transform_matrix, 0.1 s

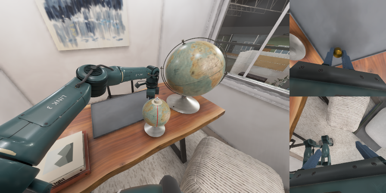R 278 -371 1011, 0 0 -100, 0 -100 0, 110. L 609 81 803, 0 -1 -100, 100 6 0, 26. Base. Head 12 35. Camera 116 18 1201, 80 17 -57, 21 -98 0
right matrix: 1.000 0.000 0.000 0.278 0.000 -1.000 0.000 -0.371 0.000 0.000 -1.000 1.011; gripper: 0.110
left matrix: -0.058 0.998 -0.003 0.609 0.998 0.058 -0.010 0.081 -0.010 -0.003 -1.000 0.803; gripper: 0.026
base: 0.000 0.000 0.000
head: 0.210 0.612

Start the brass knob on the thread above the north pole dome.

left matrix: -0.053 0.999 -0.006 0.598 0.999 0.053 -0.012 0.077 -0.012 -0.007 -1.000 0.848; gripper: 0.000
